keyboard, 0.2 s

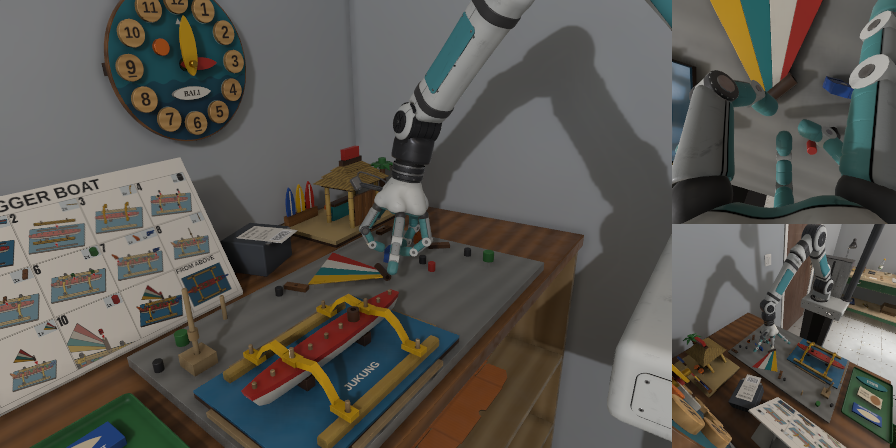R 88 365 815, -21 98 -2, 96 21 18, 31, tips 0 -23 132, 104 -34 137, 13 19 133, -13 19 132, -111 -36 130. Base. Camera 432, -2 35 94, 100 6 0

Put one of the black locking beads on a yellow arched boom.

> d3 r1 w2
